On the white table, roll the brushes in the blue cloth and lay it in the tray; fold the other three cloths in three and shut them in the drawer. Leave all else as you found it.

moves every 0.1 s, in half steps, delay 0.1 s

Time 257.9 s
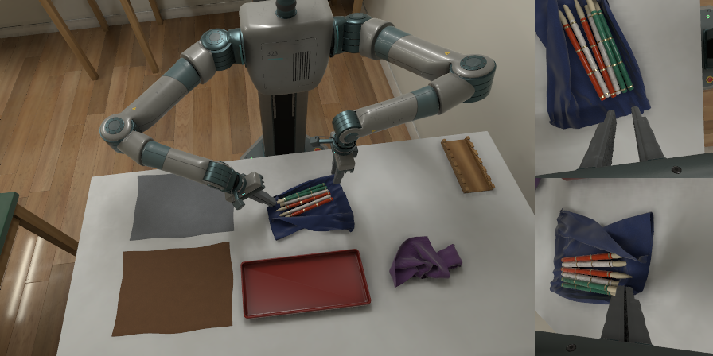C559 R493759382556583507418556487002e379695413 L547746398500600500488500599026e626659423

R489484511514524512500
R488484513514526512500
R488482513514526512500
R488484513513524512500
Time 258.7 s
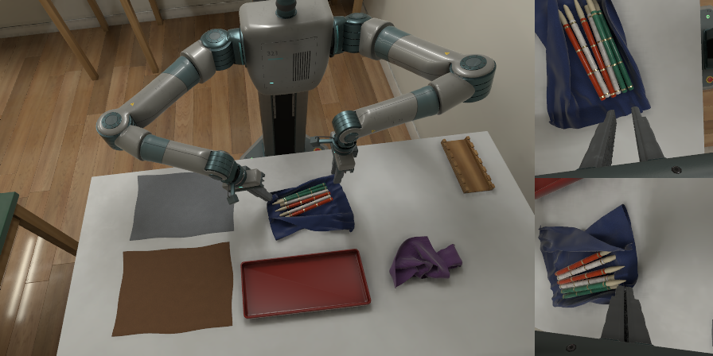C559 R490755385547588505412546514002e379690412 L547746398500600500488500599026e626659423

hold
R501496503
hold
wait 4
R499498504503506503500
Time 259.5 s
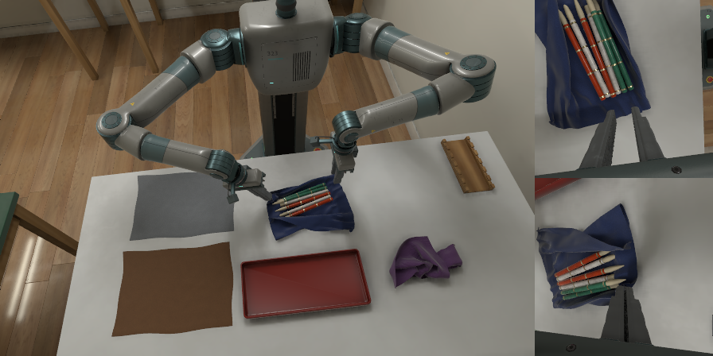C559 R490755385546588505412545515002e379689412 L547746398500600500488500599026e626659423

R498498506506514507500e510484491
R497498507509522510500
R497498507511526515500
R496498509512530518500
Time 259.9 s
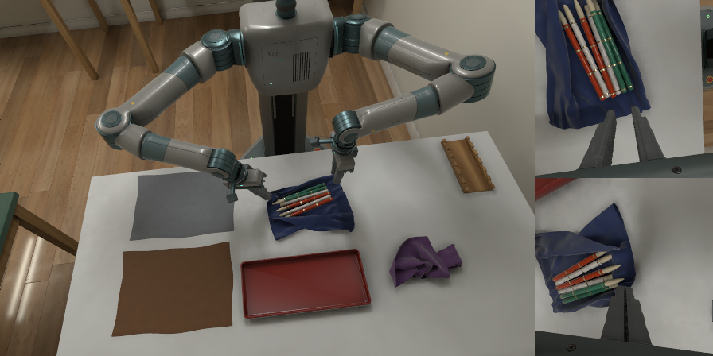C559 R489755385543590505412540525002e381687411 L547746398500600500488500599026e626660423

R496498509512532518500
R496498511511536520500
R496498511511540520500
R496498511511542522500
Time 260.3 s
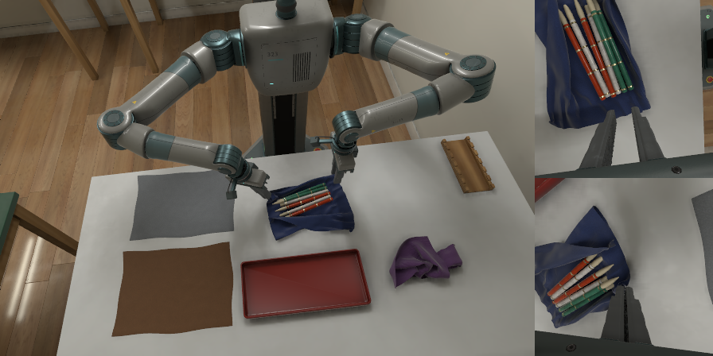C559 R488755387534594504415529544002e384683408 L547746398500600500488500599026e626660423

R496498511511542522500
R494498510511544522500
R494498510510544523500
R494498510508546523500
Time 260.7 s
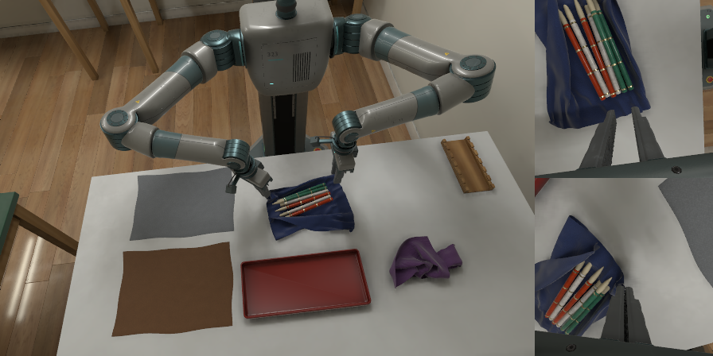C559 R487755388524597503426516565002e389680405 L547746398500600500488500599026e626660423

R495498513506544522500
R495498513504544521500
R496498511503542519500
R494498510501540518500e535480482
